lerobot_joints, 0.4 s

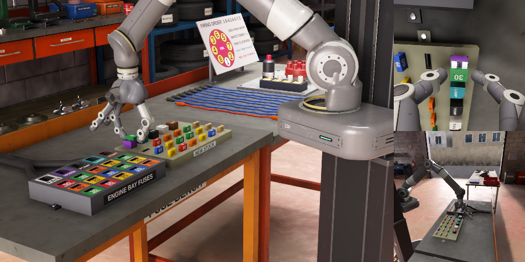R joints 45 43 -24 94 5 55 -24, 325 -527 36, -3 -1 -100, 38 -93 0, 40, tips 0 -33 176, 30 125 157, 0 31 178, -30 124 157. Torso joints 773. Base. Camera 1146 989 563, -55 -78 -29, -82 58 -2
{"j1.pos": 45.2, "j2.pos": 43.1, "j3.pos": -23.8, "j4.pos": 93.8, "j5.pos": 5.0, "j6.pos": 55.4, "j7.pos": -23.7, "grip.pos": 26, "thumb_x.pos": 0.0, "thumb_y.pos": -32.7, "thumb_z.pos": 175.9, "index_x.pos": 30.3, "index_y.pos": 124.6, "index_z.pos": 157.1, "middle_x.pos": 0.0, "middle_y.pos": 30.5, "middle_z.pos": 178.2, "ring_x.pos": -30.3, "ring_y.pos": 124.3, "ring_z.pos": 157.1, "t1.pos": 773.1, "forward.pos": 0.0, "left.pos": 0.0, "turn_left.pos": 0.0}

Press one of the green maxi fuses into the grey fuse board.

{"j1.pos": 61.7, "j2.pos": 42.4, "j3.pos": -12.9, "j4.pos": 93.9, "j5.pos": 16.5, "j6.pos": 58.9, "j7.pos": -41.2, "grip.pos": 26, "thumb_x.pos": 0.0, "thumb_y.pos": -32.0, "thumb_z.pos": 175.8, "index_x.pos": 30.3, "index_y.pos": 124.1, "index_z.pos": 157.5, "middle_x.pos": 0.0, "middle_y.pos": 30.2, "middle_z.pos": 178.1, "ring_x.pos": -30.3, "ring_y.pos": 124.4, "ring_z.pos": 157.0, "t1.pos": 773.1, "forward.pos": 0.0, "left.pos": 0.0, "turn_left.pos": 0.0}
